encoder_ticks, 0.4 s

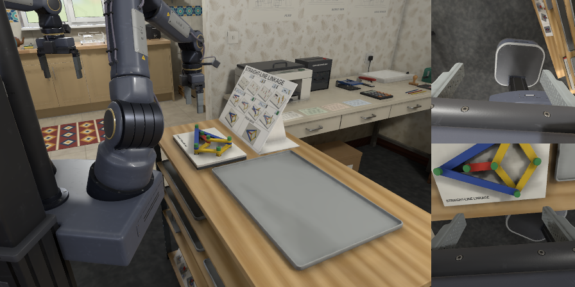R joints -43 40 -65 96 19 60 36, 470 -252 205, 0 0 -100, -85 -53 0, 110. L joints -16 9 0 97 -20 79 21, 403 192 326, 0 0 -100, 0 -100 0, 110. Torso joints 558. Base. Camera -544 -484 536, 89 14 -42, 14 -99 -2
1554,2501,1311,3142,2259,2736,2454,110,1861,2156,2044,3157,1826,2952,2284,110,558,0,0,2048

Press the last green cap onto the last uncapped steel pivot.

1556,2502,1312,3138,2259,2737,2454,110,1861,2155,2044,3158,1826,2952,2285,110,558,0,0,2048
